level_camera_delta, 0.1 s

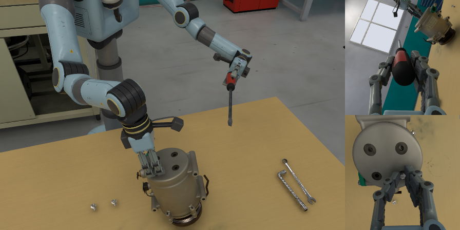R -37 598 470, 26 96 -9, 5 -11 -99, 9. L 217 571 853, -36 -14 -92, -28 96 -4, 30. Camera 824, 1 65 76, 100 -1 0

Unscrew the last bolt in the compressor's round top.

R499501500500498500497 L499499500500500500471
